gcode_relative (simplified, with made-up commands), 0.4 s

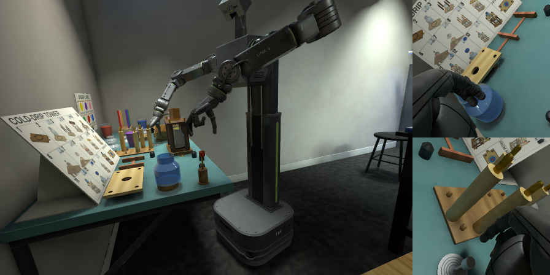R 512 -279 799, 0 0 -100, 94 34 0, 39, tips 13 4 105, 13 75 106, 5 36 63, -9 34 56, -18 33 50. L 503 299 905, 0 0 -100, -87 50 0, 65, tips 13 0 105, 20 -78 105, 5 -78 105, -8 -34 55, -18 -33 50. Base. Camera 803 832 1032, -49 -84 -24, -85 52 -7

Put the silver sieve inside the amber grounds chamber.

T1 G91 G1 X0.5 Y0.3 Z-1.8 A0.0 B0.0 C0.0 S19.9
T1 M100 (thumb) -0.1 6.8 -0.5
T1 M100 (index) 0.0 -12.1 0.0
T2 G91 G1 X0.0 Y0.0 Z0.0 A0.0 B0.0 C0.0 S65.3
